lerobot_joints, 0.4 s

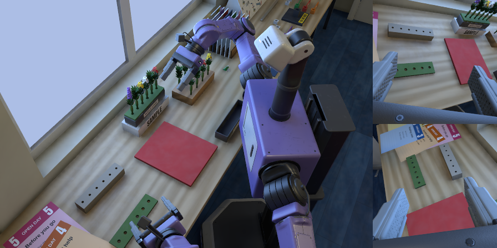R joints 133 92 89 142 93 70 -3, 385 -180 362, 59 59 -54, 68 -73 -5, 74. L joints 138 96 68 111 113 83 -52, 452 308 337, 38 -78 -49, -80 -54 25, 94. Torso joints 688. Base. Camera 379 756 1225, -3 -65 -76, -100 4 1
{"right_j1.pos": 133.2, "right_j2.pos": 92.4, "right_j3.pos": 88.6, "right_j4.pos": 141.7, "right_j5.pos": 92.7, "right_j6.pos": 70.5, "right_j7.pos": -3.4, "right_grip.pos": 79, "left_j1.pos": 137.6, "left_j2.pos": 95.6, "left_j3.pos": 67.8, "left_j4.pos": 111.5, "left_j5.pos": 113.5, "left_j6.pos": 83.3, "left_j7.pos": -51.5, "left_grip.pos": 100, "t1.pos": 688.2, "forward.pos": 0.0, "left.pos": 0.0, "turn_left.pos": 0.0}

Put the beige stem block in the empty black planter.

{"right_j1.pos": 123.5, "right_j2.pos": 72.8, "right_j3.pos": 79.4, "right_j4.pos": 129.9, "right_j5.pos": 89.5, "right_j6.pos": 58.2, "right_j7.pos": -2.5, "right_grip.pos": 79, "left_j1.pos": 137.5, "left_j2.pos": 95.6, "left_j3.pos": 67.8, "left_j4.pos": 111.4, "left_j5.pos": 113.5, "left_j6.pos": 83.3, "left_j7.pos": -51.6, "left_grip.pos": 100, "t1.pos": 688.2, "forward.pos": 0.0, "left.pos": 0.0, "turn_left.pos": 0.0}
